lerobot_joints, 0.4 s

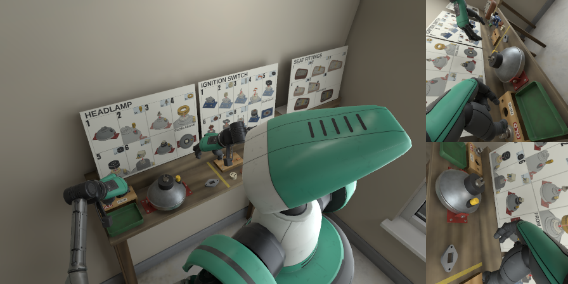R joints 74 70 -67 136 49 -76 28, 454 -207 148, 20 -34 -92, 86 52 0, 65, tips 15 7 124, 24 87 126, 7 87 126, -10 41 65, -22 39 59. L joints 58 50 -44 98 92 -67 -69, 553 159 128, 42 -7 -90, 8 100 -4, 18, tips 15 -24 124, 15 -70 126, 7 -43 74, -10 -40 66, -22 -39 59. Torso joints 255. Base. Camera -73 428 901, 49 -60 -63, -75 -66 5
{"right_j1.pos": 74.2, "right_j2.pos": 70.3, "right_j3.pos": -66.8, "right_j4.pos": 135.9, "right_j5.pos": 48.9, "right_j6.pos": -75.7, "right_j7.pos": 27.6, "right_grip.pos": 68, "right_thumb_x.pos": 15.1, "right_thumb_y.pos": 6.6, "right_thumb_z.pos": 124.5, "right_index_x.pos": 24.1, "right_index_y.pos": 87.3, "right_index_z.pos": 125.6, "right_middle_x.pos": 6.6, "right_middle_y.pos": 86.8, "right_middle_z.pos": 125.7, "right_ring_x.pos": -10.3, "right_ring_y.pos": 40.5, "right_ring_z.pos": 64.6, "right_little_x.pos": -21.7, "right_little_y.pos": 39.5, "right_little_z.pos": 58.7, "left_j1.pos": 58.0, "left_j2.pos": 50.2, "left_j3.pos": -43.9, "left_j4.pos": 97.7, "left_j5.pos": 91.7, "left_j6.pos": -67.3, "left_j7.pos": -69.5, "left_grip.pos": 19, "left_thumb_x.pos": 15.0, "left_thumb_y.pos": -23.5, "left_thumb_z.pos": 124.1, "left_index_x.pos": 15.1, "left_index_y.pos": -70.2, "left_index_z.pos": 125.6, "left_middle_x.pos": 6.7, "left_middle_y.pos": -43.2, "left_middle_z.pos": 73.8, "left_ring_x.pos": -10.1, "left_ring_y.pos": -40.5, "left_ring_z.pos": 66.2, "left_little_x.pos": -21.7, "left_little_y.pos": -39.5, "left_little_z.pos": 59.4, "t1.pos": 254.6, "forward.pos": 0.0, "left.pos": 0.0, "turn_left.pos": 0.0}

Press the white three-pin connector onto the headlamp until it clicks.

{"right_j1.pos": 69.3, "right_j2.pos": 99.9, "right_j3.pos": -65.0, "right_j4.pos": 139.3, "right_j5.pos": 61.1, "right_j6.pos": -53.9, "right_j7.pos": 14.6, "right_grip.pos": 68, "right_thumb_x.pos": 15.3, "right_thumb_y.pos": 6.8, "right_thumb_z.pos": 124.5, "right_index_x.pos": 24.1, "right_index_y.pos": 87.1, "right_index_z.pos": 125.6, "right_middle_x.pos": 6.6, "right_middle_y.pos": 86.6, "right_middle_z.pos": 125.7, "right_ring_x.pos": -10.3, "right_ring_y.pos": 40.5, "right_ring_z.pos": 66.2, "right_little_x.pos": -20.7, "right_little_y.pos": 39.5, "right_little_z.pos": 59.5, "left_j1.pos": 58.1, "left_j2.pos": 50.2, "left_j3.pos": -43.9, "left_j4.pos": 97.7, "left_j5.pos": 91.7, "left_j6.pos": -67.4, "left_j7.pos": -69.5, "left_grip.pos": 18, "left_thumb_x.pos": 15.4, "left_thumb_y.pos": -23.1, "left_thumb_z.pos": 124.1, "left_index_x.pos": 15.4, "left_index_y.pos": -70.2, "left_index_z.pos": 125.3, "left_middle_x.pos": 6.6, "left_middle_y.pos": -43.4, "left_middle_z.pos": 73.5, "left_ring_x.pos": -10.1, "left_ring_y.pos": -40.3, "left_ring_z.pos": 65.9, "left_little_x.pos": -21.6, "left_little_y.pos": -39.6, "left_little_z.pos": 59.2, "t1.pos": 254.6, "forward.pos": 0.0, "left.pos": 0.0, "turn_left.pos": 0.0}
